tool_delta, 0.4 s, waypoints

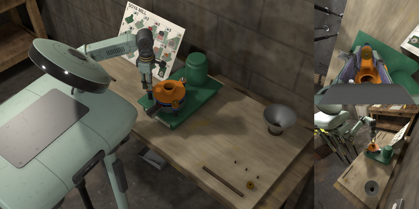R -93 1100 1191, -1 100 -1, 29 1 96, 27. Base. Camera 1285, -4 72 69, 100 5 0

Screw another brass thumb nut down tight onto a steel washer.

R499501500500500610473 B500500500
